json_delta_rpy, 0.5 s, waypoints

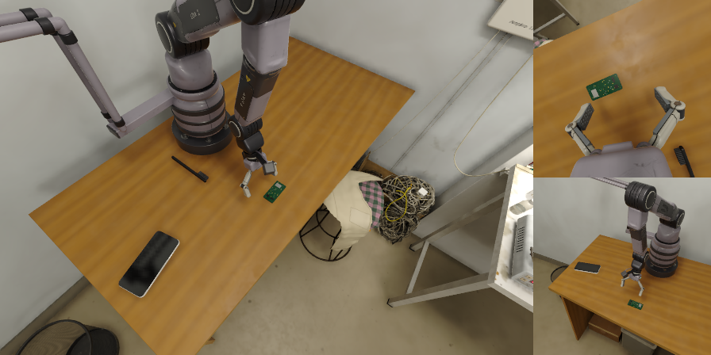R 311 -79 66, 33 -5 -94, -15 -99 0, 92. Camera 506 -379 648, -28 47 -84, 80 60 6

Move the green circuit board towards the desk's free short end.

{"arm": {"position": {"x": 28.9, "y": 35.8, "z": -51.7}, "rotation": {"roll": 0.1, "pitch": -0.2, "yaw": 8.9}}}
